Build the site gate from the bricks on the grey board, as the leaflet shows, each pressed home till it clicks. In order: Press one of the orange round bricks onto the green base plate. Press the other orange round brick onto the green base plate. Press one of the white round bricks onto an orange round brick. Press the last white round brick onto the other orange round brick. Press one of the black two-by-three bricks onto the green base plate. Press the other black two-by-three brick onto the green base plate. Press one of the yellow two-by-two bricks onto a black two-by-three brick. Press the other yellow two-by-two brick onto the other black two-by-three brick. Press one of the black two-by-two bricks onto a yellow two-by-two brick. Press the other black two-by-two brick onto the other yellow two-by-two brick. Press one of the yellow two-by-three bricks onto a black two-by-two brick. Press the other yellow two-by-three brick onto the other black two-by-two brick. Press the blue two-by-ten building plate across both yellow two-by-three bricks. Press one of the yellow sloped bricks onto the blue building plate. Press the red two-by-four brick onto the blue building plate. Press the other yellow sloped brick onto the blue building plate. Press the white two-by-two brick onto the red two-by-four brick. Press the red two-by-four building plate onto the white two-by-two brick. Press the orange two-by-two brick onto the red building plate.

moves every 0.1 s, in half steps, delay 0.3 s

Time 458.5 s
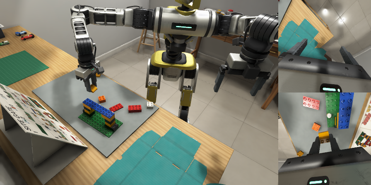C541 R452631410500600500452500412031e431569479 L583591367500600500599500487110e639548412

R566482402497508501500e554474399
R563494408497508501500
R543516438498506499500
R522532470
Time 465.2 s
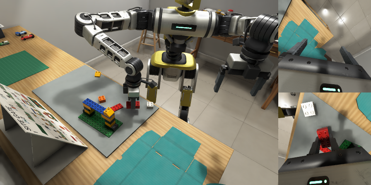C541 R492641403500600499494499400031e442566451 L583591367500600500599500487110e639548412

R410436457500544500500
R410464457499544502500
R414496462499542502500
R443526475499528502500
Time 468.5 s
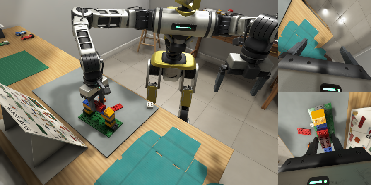C541 R460634389500600500443500418044e439565456 L583591367500600500599500487110e639548412

R492424538498514499500
R487428569500524500504
R479460596500534500500
R475498614500538500500
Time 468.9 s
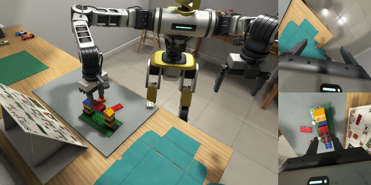C541 R459624392500600500439500421044e437563461 L583591367500600500599500487110e639549412

R473526619503540499500
R474540617503540499500
R476548616502540501500
R476548616500538500500
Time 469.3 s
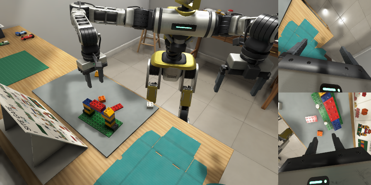C541 R455621415500600499420500440048e430568483 L583591367500600500599500487110e639549412

R475546614500538500500
R475546614502538501500e538560625
R477548615503538499500e555560626
R477548615501538498500e572552622
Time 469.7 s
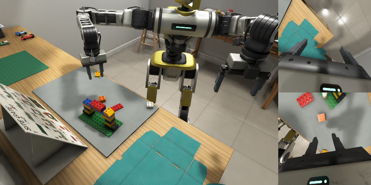C541 R449632443500600499405500469048e432582510 L583591367500600500599500487110e639549412

R475548614502538501500e583536618
R476544608502536501500e582502605
R482534584500528500500e568482579
R488522556500518500500e543476546
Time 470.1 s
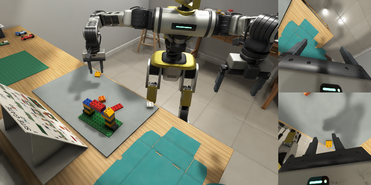C541 R445641465500600500400500493048e447593537 L583591367500600500599500487110e639548412

R495510526502510501500
hold
hold
R500524500e494484499
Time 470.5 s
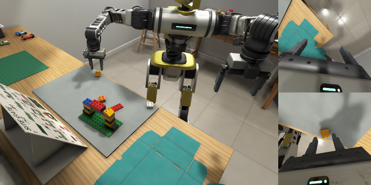C541 R442646478500600500400500509048e458589548 L583591367500600500599500487110e639548412

R500546500e488474497
R499548502e485470493
R500534500e484472491
R500518500e490482493
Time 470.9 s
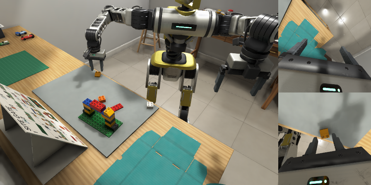C541 R442651478500600500400500509048e457586548 L583591367500600500599500487110e639548412

hold
hold
hold
R500500500500500500460
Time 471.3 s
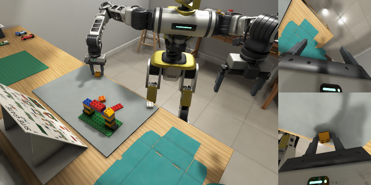C541 R442656478500600500400500509048e454582547 L583591367500600500599500487110e639548412

R500500500500500500460
R500500500500500500460
hold
hold
hold
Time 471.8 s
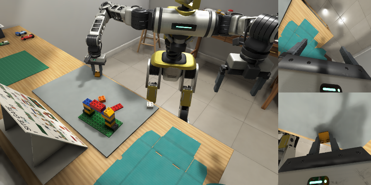C541 R442656478500600500400500509031e454582547 L583591367500600500599500487110e639548412

R501474492500508500500
R501448478500518500500
R504444447500540500500
R507452416500562500500e440514434
R507462400500572500500e431514410
R508468398500574500500e434498403
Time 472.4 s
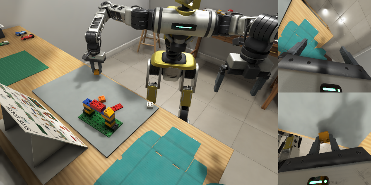C541 R443647473500600500403500524031e451582543 L583591368500600500599500487110e639548412

R508470398500576500500e442486395
R508470398500576500500e452480397
R507472400498576499500e464476394
R507472400497574501500
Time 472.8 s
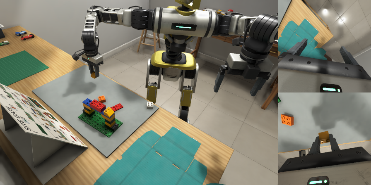C541 R444640451500600501430500571031e436582522 L583591367500600500599500487110e639548412

R506470398499574502500
R508470398500574500500
R507472400500576500500
R507472400497576501500
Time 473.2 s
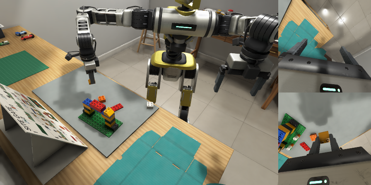C541 R445633429500600500478500598031e430576499 L583591367500600500599500487110e639548412

R507476400497574501500e516466406
R507484407500568500500
R504504432500550500500
R503526464500530500500
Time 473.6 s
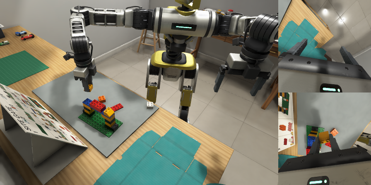C541 R447627405500600500539500592031e431570478 L583591367500600500599500487110e639548412

R499522487
hold
hold
R501500503500500500500
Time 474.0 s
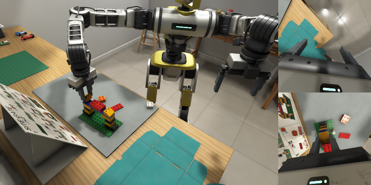C541 R447630397500600500556499583031e434568468 L583591367500600500599500487110e639548412

hold
hold
R500506500
R500512500
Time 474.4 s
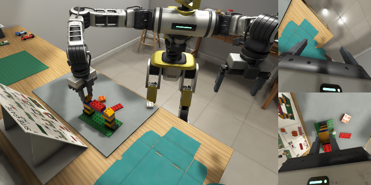C541 R447630397500600500556500583031e434568468 L583591367500600500599500487110e639548412

R500514500500502500500
R500514500
R500516500
R500522500
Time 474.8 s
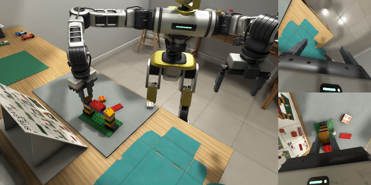C541 R447632397500600500557500582031e434569468 L583591367500600500599500487110e639548412

R500526500
R499526502
hold
hold
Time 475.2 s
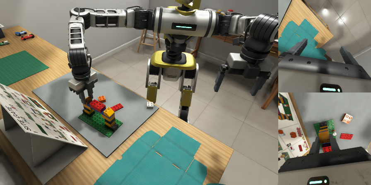C541 R447633397500600500557500582031e434569467 L583591368500600500599500487110e639548412

R499516502
R499506502
R501504503
hold
hold
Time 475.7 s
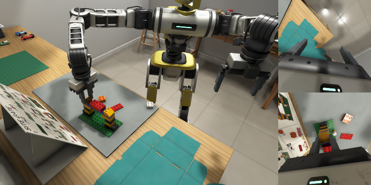C541 R447633397500600500557500582031e434569468 L583592367500600500599500487110e639548412

R500504500
hold
R500500500500500500500
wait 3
R500500500500500500513
hold
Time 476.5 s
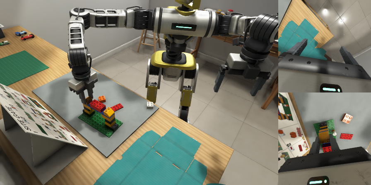C541 R447633397500600500557500582031e434569468 L583591367500600500599500487110e639548412

hold
hold
R500474500500496500500
R505446502500490500500
R524422506500472500500
